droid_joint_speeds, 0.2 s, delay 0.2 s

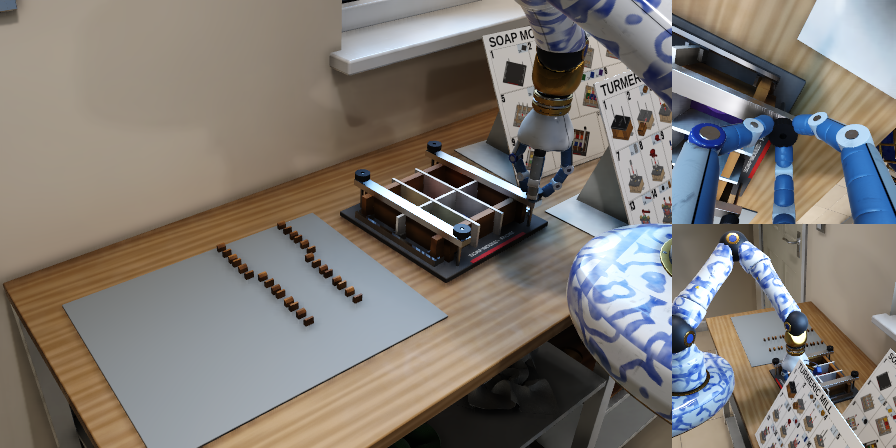R joints -33 52 -68 127 67 53 112, 392 -134 87, 0 -1 -100, -98 19 0, 21, tips 0 -19 146, 16 8 146, -15 9 146. Torso joints 506. Base. Camera -46 839 662, 57 -62 -54, -73 -68 1

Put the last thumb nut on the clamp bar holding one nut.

[0.00, 0.00, 0.00, 0.00, 0.00, 0.00, 0.00, 0.81, 0.000, -0.015, 0.000, 0.013, 0.010, 0.002, -0.007, 0.005, -0.002, 0.000, 0.000, 0.000, 0.00]
